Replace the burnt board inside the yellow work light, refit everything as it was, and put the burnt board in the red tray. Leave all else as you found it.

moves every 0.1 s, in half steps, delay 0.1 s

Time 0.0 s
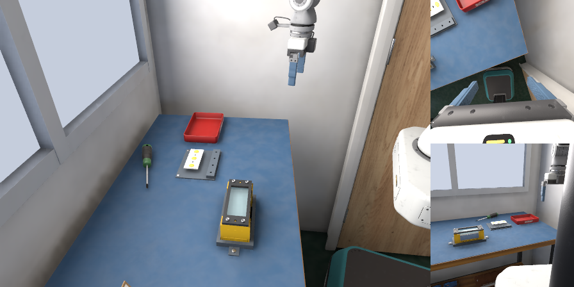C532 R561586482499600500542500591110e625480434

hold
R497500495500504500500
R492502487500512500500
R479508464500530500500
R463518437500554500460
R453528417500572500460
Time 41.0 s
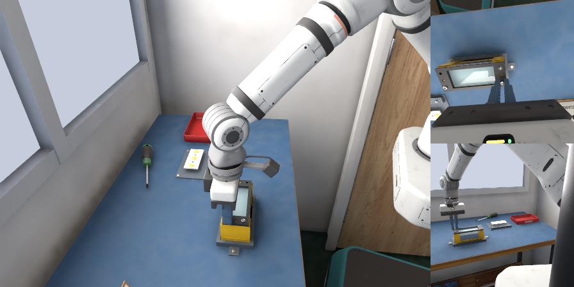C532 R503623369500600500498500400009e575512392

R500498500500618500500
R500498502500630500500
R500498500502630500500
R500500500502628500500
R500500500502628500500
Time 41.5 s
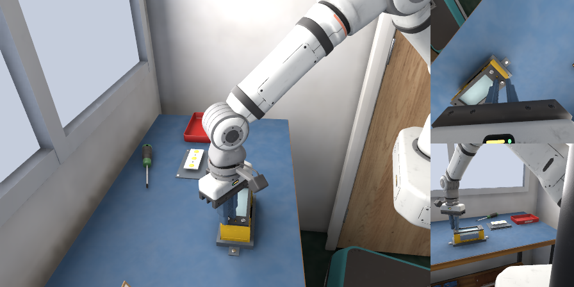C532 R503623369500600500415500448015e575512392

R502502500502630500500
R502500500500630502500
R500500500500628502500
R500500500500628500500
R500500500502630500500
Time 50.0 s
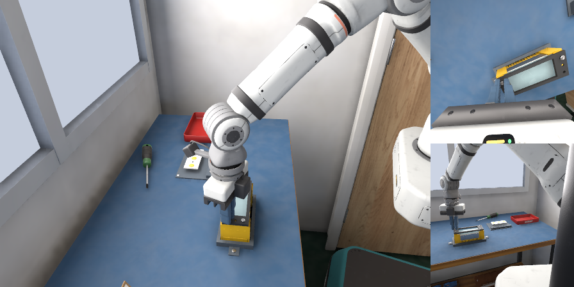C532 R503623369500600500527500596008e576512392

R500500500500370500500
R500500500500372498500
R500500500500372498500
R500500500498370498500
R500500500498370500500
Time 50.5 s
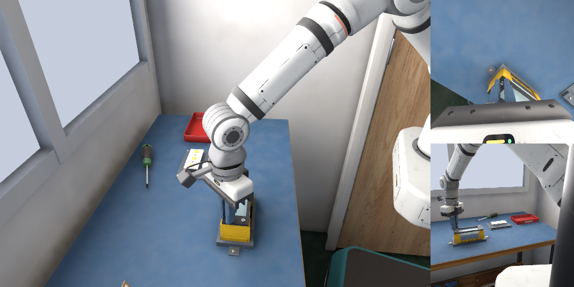C532 R503623369500600500424500566008e575512392

R500500500498372500500
R500500500500372500500
R500500500500370500500
R500500498500370500500
R500500498498370498500
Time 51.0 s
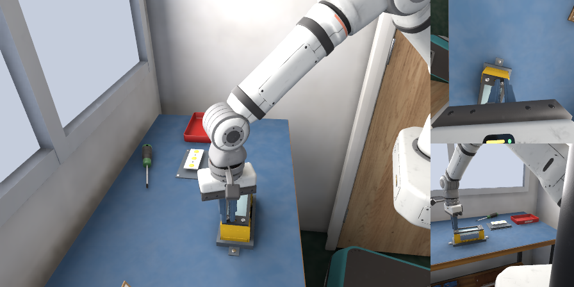C532 R503623369500600500408500460008e576512392

R500500498498372498500
R500500500498372500500
R500500500498372500500
R500500500500386500510
R500500500500470500507
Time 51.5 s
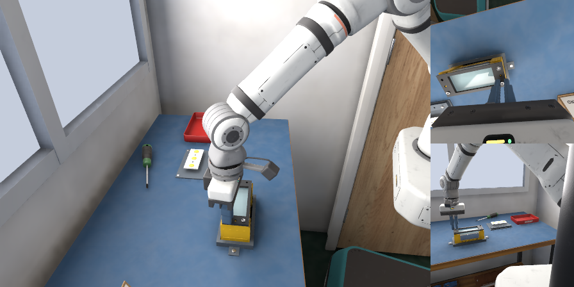C532 R503623369500600500492500400011e575512392

R500500500500562500500
R500500500500618500500
R500500500500628500500
R500500500502630500500
R500498500502630500500
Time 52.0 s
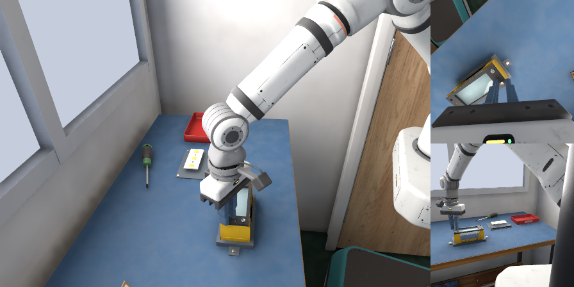C532 R503623369500600500421500438015e575513393

R500498500502628502500
R502500500502628502500
R502500500500630500500
R500500500500630500500
R498500500500628500500
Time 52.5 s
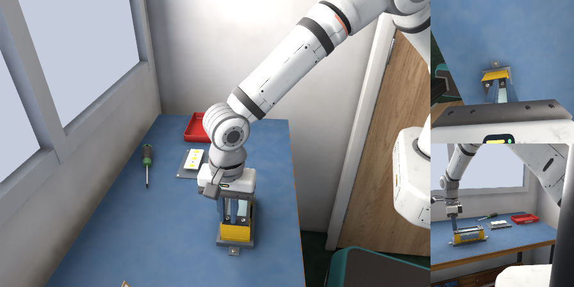C532 R503623369500600500406500534015e576512392

R500500500502628500500
R500498500502630500500
R500498500502630500500
R500500500500628502500
R502500500500628502500
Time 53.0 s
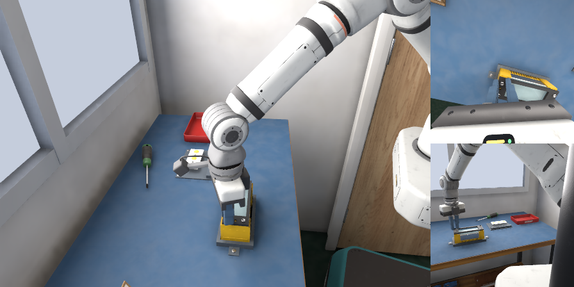C532 R503623369500600500501500600015e575512392

R502500500500630500500
R500498500502630500500
R498500500502628500500
R500500500502628502500
R502500500500630502500
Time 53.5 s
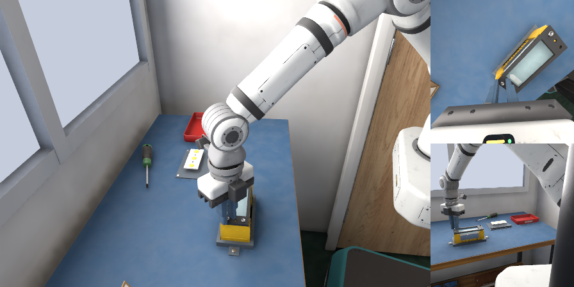C532 R503623369500600500590500543015e575513392

R502500500500622500500
R500498500500580500500
hold
hold
R500500500
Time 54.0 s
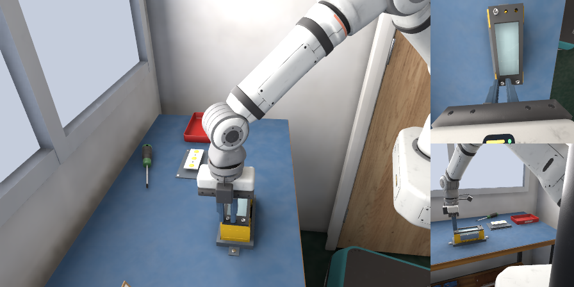C532 R503623369500600500599500486015e575512392

R500500500500500500500
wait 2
R500500500500450500485
R500500500500400500500
R500500500498372500500
R500500500498372500500
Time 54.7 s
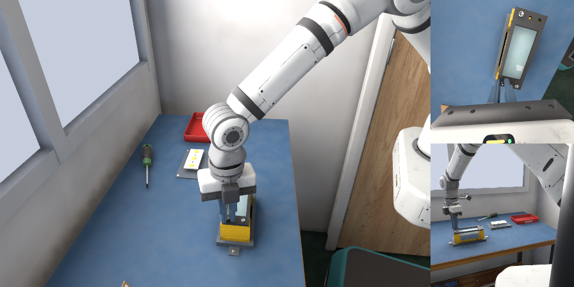C532 R503623369500600500592500540008e575512392

R500498500500372500500
R500498500500370500500
R500498500500370498500
R500500500500372498500
R500498500500372498500
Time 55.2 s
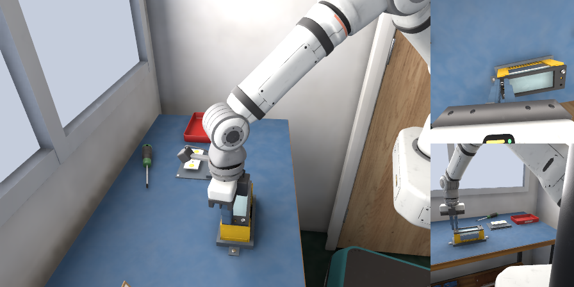C532 R503623369500600500504500600008e575512392

R500498500498370500500
R500498500498370500500
R500500500498372500500
R500500500500372500500
R500498500500370500500
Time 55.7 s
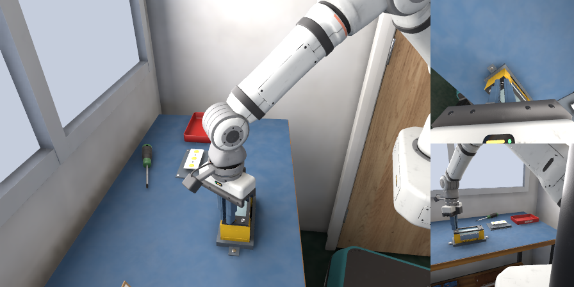C532 R503623369500600500412500548008e575512392

R500498500500370500500
R500498500500370500500
R500498500500372500500
R500500500500372498500
R500498500500370498500
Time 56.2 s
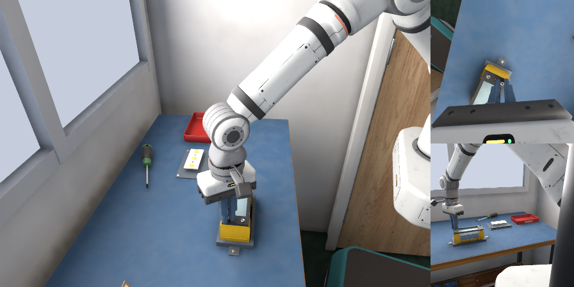C532 R503623369500600500419500441008e575512392

R500498500498370498500
R500500500498370500500
R500500500498388500510
R500500500500470500507
R500500500500564500500
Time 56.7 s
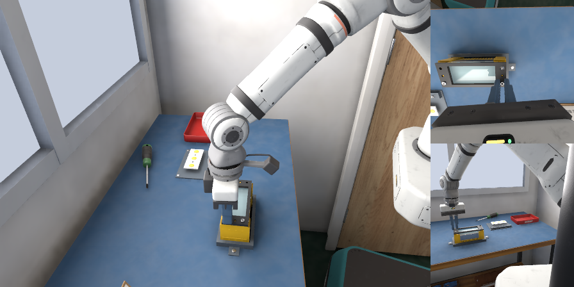C532 R503623369500600500494500400017e575513392

R502500500500618500500
R502498500502628502500
R500498500502628500500
R500500500502628500500
R500500500500630500500
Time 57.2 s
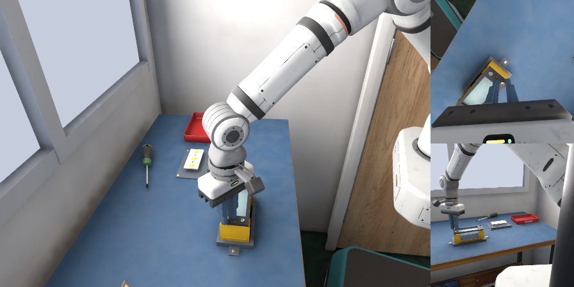C532 R503623369500600500410500457015e575512392

R502500500500630502500
R500498500502630502500
R500500500502628500500
R500500500500628500500
R500500500500630500500
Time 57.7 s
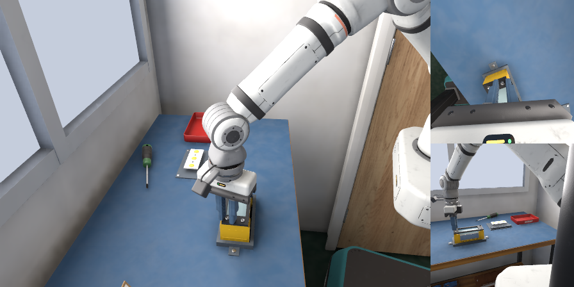C532 R503623369500600500422500563015e575512392

R500498500502630500500
R500500500502628500500
R502500500500628502500
R502500500500630502500
R500498500500630500500
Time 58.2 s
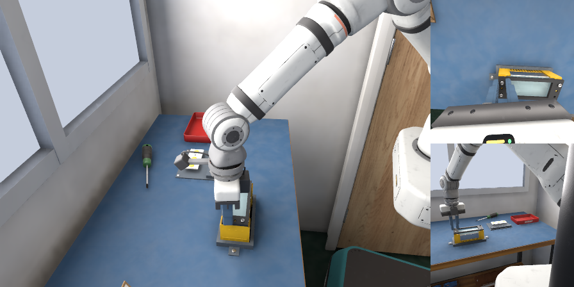C532 R503623369500600500512500599015e576512392

R498500500502628500500
R500500500502628500500
R502500500500630500500
R500500500500630502500
R500500500502630502500
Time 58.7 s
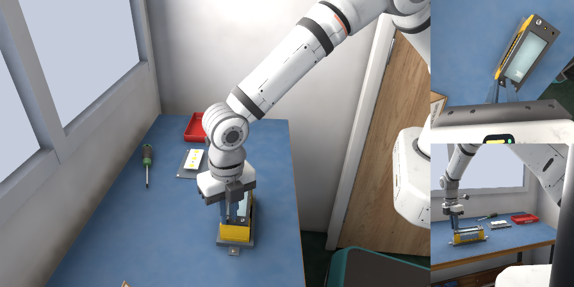C532 R503623369500600500598500521015e575512393

R500498498502628500500
R500498500500628500500
R500500502500628502500
R500500500502622502500
R500498498502580500500
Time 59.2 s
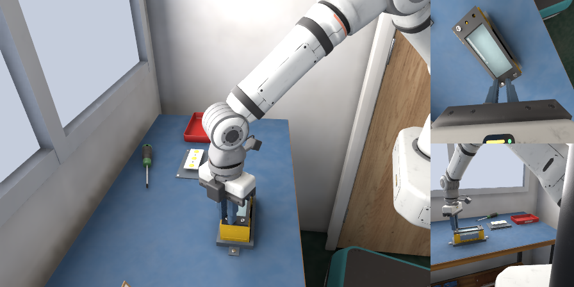C532 R503623369500600500563500422015e576512392

R500498500500534500500
hold
hold
R500500498
hold
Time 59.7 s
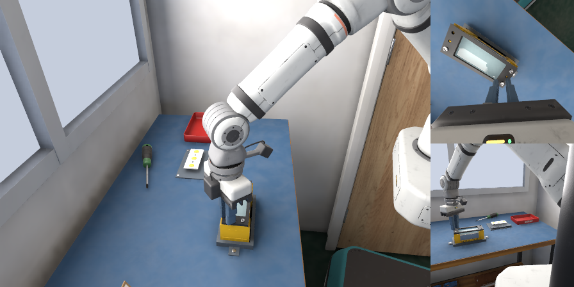C532 R503623369500600500550500414015e576512393

R500500500500498500485
hold
R500500500500500500500
hold
R500500500500492500500
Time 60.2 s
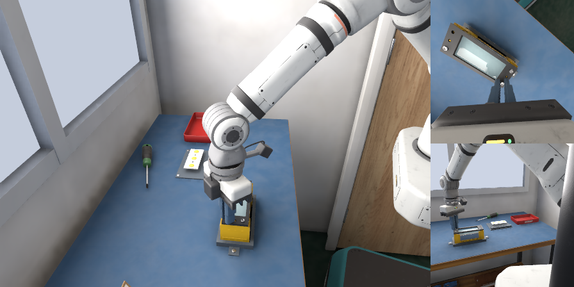C532 R503623369500600500551500414008e575512392

R500500500500450500500
R500500500500404500500
R500500500500378500500
R500500500498372498500
R500500500498372498500
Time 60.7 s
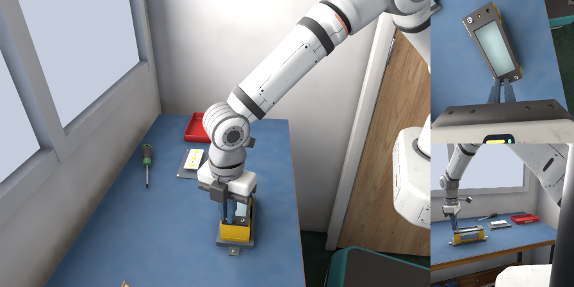C532 R503623369500600500596500474008e576512392

R500500500498370498500
R500500500500370500500
R502500500500370500500
R502500500498372500500
R502500500498372498500
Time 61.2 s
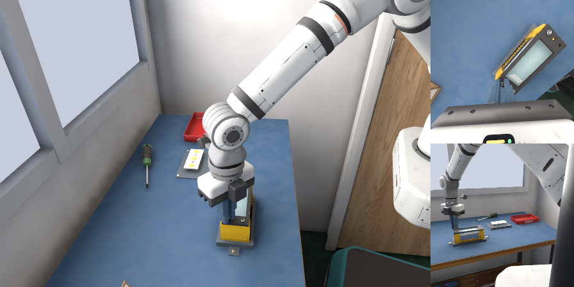C532 R503623369500600500566500576008e576512393

R500500500500372498500
R500500500500370500500
R500500500500370500500
R500500500500370500500
R500500500500372498500
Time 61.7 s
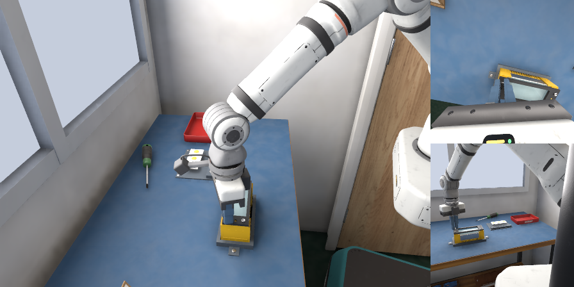C532 R503623369500600500460500592008e576512392

R500500502500372498500
R500500502500372500500
R500500502498370500500
R500500502498370500500
R500500500500370498500
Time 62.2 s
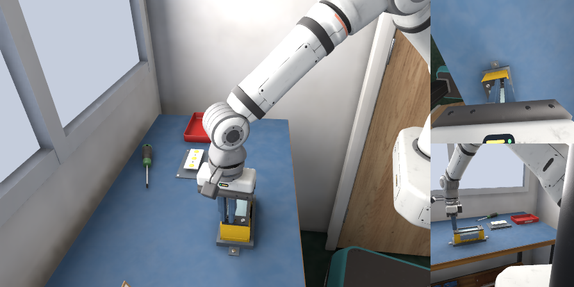C532 R503623369500600500400500504008e576512393

R500500500500372500500
R500500500500372500500
R500500500498372500500
R500500500500370500500
R500500500500370500500
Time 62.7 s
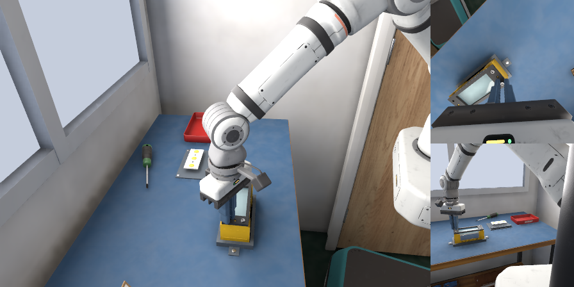C532 R503623369500600500453500412008e576512392

R500498500500378500500
R500496500498420498500
R500494500
R500494500500494500500
hold
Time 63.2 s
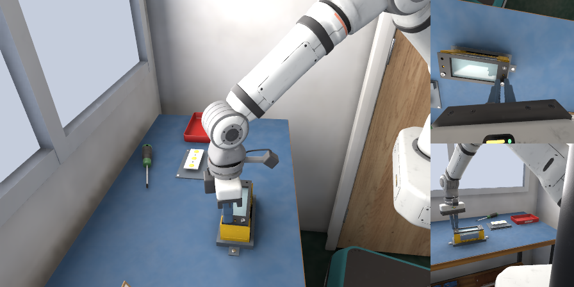C532 R503622369500600500509500400008e576512393

hold
hold
R500484500
R500468502500502500500
R499466508500512500500
R497480520500528500500
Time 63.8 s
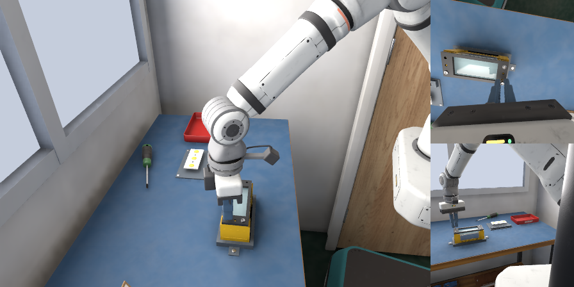C532 R503619369500600500509500400008e577510393

R493492543500562500500
R491496567500592500500
R491498582500612500500
R488500585502618500500
R488500585502620500500
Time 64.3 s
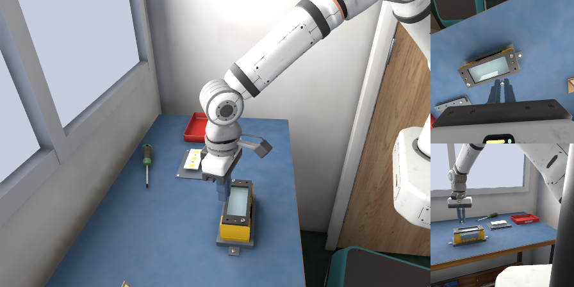C532 R501616383500600499443500418008e577508401

R488500585502620500500
R490500586502622500500
R490500586502622500500
R488500587502620500500
R488500587502620500500
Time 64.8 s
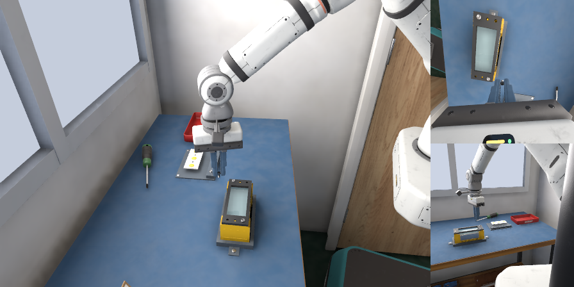C532 R498616405500600500400500509008e575508412

R488500585502622500500
R488502585502622500500
R488518585502620500500
R490540586502618500500
R490566575502608502500
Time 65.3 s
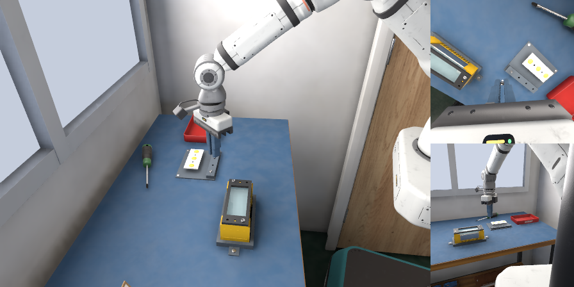C532 R495619427501600500459500591008e572512423

R492578564502590502500
R496564540500558500500
R499538520500530500500
R499514504
hold
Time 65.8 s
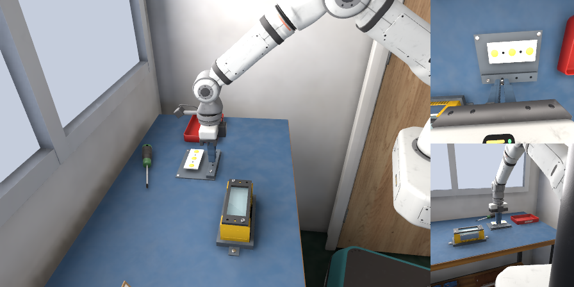C532 R493633439500600500514500599008e567520428

hold
hold
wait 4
R500502500
R500506500
R500508500
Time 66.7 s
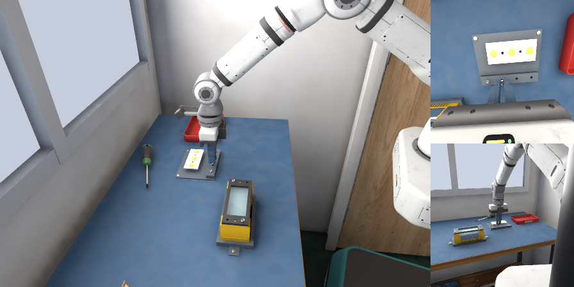C532 R493634438500600500514500599008e567520428

R500510500
R502510500
R502510500
R500508500
R500510500
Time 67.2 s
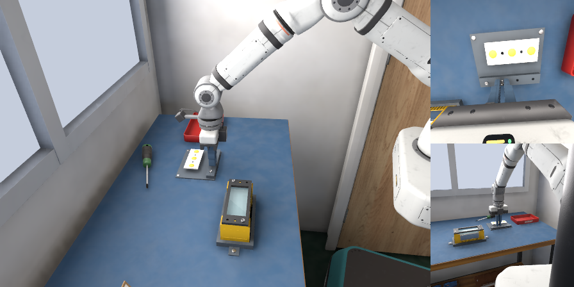C532 R493636438500600500514500599008e566521428

R500510500
hold
R500500500
hold
hold
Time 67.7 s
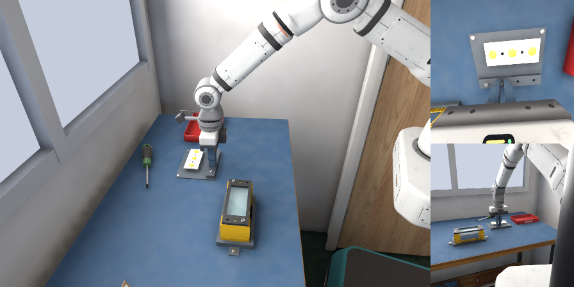C532 R493637438500600500514500599008e566522428

hold
hold
hold
R502500500500500500510
R502500500500500500507
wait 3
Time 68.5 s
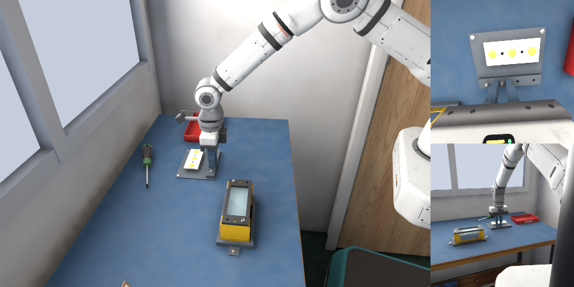C532 R493637439500600500514500599015e566522428

hold
hold
hold
hold
R500494498
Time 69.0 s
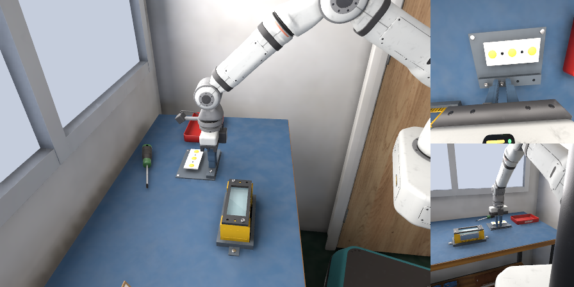C532 R493637439500600500514500599015e566522428

R500488498
R501474494500506500500
R505462485500516500500
R511448455500544500500
R518442424502576500500
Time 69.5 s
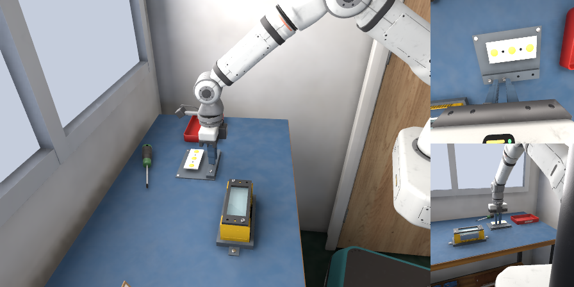C532 R494630435500600500527500596015e569517426

R527446397502600500500
R528456387502610500500
R529472385500616500500
R529488383500618502500
R531498383500618502500
